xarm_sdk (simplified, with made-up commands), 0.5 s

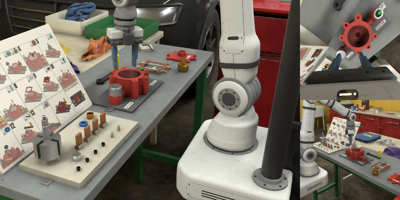R 448 -57 117, 1 2 -100, -68 -73 -3, 56. Camera -95 989 558, 35 -83 -44, -92 -40 1
arm.set_servo_cartesian([448.2, -56.6, 116.6, -178.6, 0.3, -43.1])
arm.set_gripper_position(431)

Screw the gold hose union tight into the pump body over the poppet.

arm.set_servo_cartesian([408.3, -203.1, 107.8, -179.0, 0.4, -15.5])
